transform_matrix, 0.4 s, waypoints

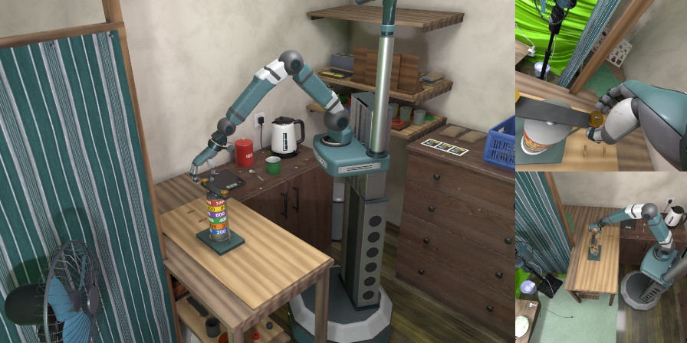R 654 120 278, 0 5 -100, 100 10 0, 39, tips 15 20 124, 24 74 125, 6 74 125. Base. Camera 659 1692 1116, -13 -88 -46, -98 17 -5
matrix: -0.098 0.995 -0.003 0.654 0.994 0.098 0.054 0.120 0.054 0.002 -0.999 0.278; gripper: 0.039; thumb: 0.015 0.020 0.124; index: 0.024 0.074 0.125; middle: 0.006 0.074 0.125
base: 0.000 0.000 0.000

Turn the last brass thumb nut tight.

matrix: -0.470 0.875 0.120 0.653 0.849 0.485 -0.209 0.122 -0.242 0.004 -0.970 0.278
